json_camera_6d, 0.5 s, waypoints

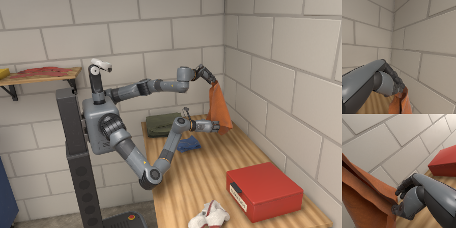R 248 51 1536, 61 -6 79, 78 18 -59, 26, tips 17 25 123, 25 68 125, 6 68 125, -14 68 121. L 238 -193 1491, 81 47 36, -6 67 -74, 0, tips 14 -42 124, 23 -45 123, 6 -53 126, -13 -48 121. Base. Camera 844, -6 -93 -37
{"right": {"position": [0.248, 0.051, 1.536], "rotation": [0.108, -0.981, -0.162, 0.784, 0.184, -0.592], "gripper": 0.026, "thumb": [0.017, 0.025, 0.123], "index": [0.025, 0.068, 0.125], "middle": [0.006, 0.068, 0.125], "ring": [-0.014, 0.068, 0.121]}, "left": {"position": [0.238, -0.193, 1.491], "rotation": [0.589, -0.572, -0.570, -0.060, 0.673, -0.737], "gripper": 0.000, "thumb": [0.014, -0.042, 0.124], "index": [0.023, -0.045, 0.123], "middle": [0.006, -0.053, 0.126], "ring": [-0.013, -0.048, 0.121]}, "base": [0.000, 0.000, 0.000]}

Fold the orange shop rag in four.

{"right": {"position": [0.248, 0.056, 1.519], "rotation": [0.036, -0.990, -0.139, 0.916, 0.088, -0.392], "gripper": 0.026, "thumb": [0.017, 0.025, 0.123], "index": [0.025, 0.068, 0.125], "middle": [0.006, 0.068, 0.125], "ring": [-0.014, 0.068, 0.121]}, "left": {"position": [0.238, -0.193, 1.491], "rotation": [0.590, -0.572, -0.569, -0.059, 0.673, -0.738], "gripper": 0.000, "thumb": [0.023, -0.083, 0.100], "index": [0.022, -0.025, 0.112], "middle": [0.006, -0.038, 0.118], "ring": [-0.013, -0.047, 0.121]}, "base": [0.000, 0.000, 0.000]}
